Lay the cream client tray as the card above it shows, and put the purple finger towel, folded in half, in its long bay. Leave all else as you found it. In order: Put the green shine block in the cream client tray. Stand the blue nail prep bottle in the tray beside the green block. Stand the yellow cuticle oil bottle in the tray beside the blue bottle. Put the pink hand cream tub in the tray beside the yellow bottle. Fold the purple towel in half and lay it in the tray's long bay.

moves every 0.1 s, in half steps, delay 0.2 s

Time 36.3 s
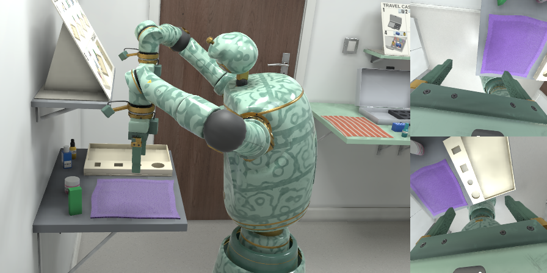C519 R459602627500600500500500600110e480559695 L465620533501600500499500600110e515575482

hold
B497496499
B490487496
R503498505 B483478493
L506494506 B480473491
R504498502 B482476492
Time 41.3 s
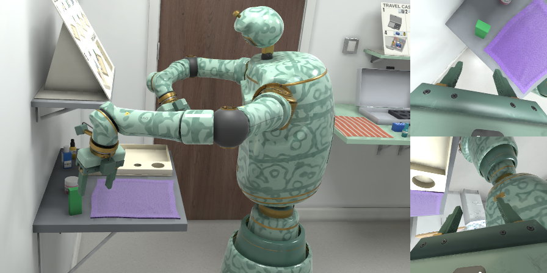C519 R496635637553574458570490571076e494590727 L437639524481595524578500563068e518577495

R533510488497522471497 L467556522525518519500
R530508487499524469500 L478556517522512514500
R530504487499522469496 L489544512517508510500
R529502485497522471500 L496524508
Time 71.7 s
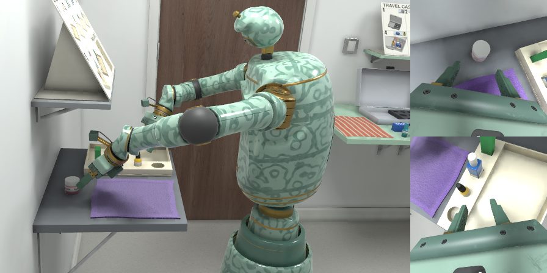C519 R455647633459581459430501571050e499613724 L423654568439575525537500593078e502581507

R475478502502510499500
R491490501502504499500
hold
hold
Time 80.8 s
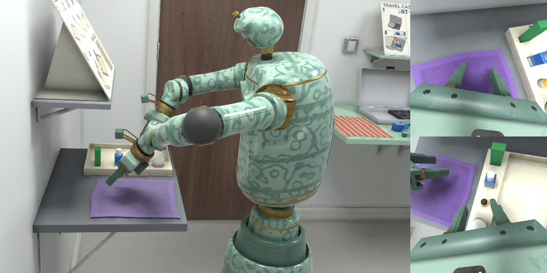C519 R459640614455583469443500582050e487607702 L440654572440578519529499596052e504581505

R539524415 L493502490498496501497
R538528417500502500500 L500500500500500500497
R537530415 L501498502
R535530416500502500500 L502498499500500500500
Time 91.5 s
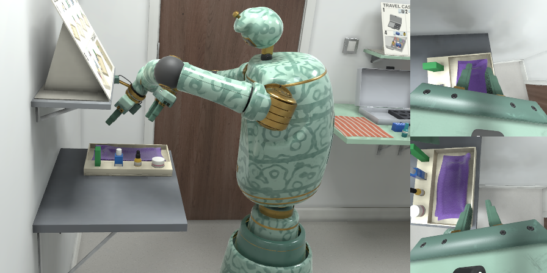C519 R456634677449584480462500593030e520608748 L425631644439579511517500598030e480565572

hold
hold
hold
hold
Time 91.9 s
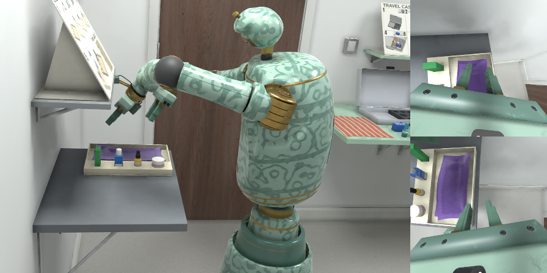C519 R456634677449584480462500593030e520608748 L425631644439579511517500598030e480565572

hold
hold
hold
hold
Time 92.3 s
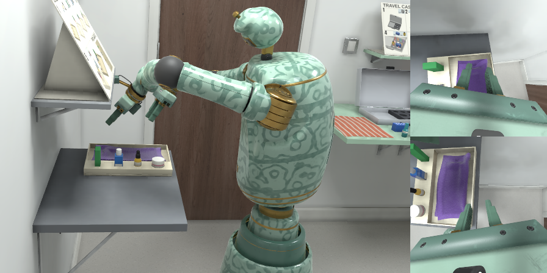C519 R456634677449584480462500593030e520608748 L425631644439579511517500598030e480565572

done
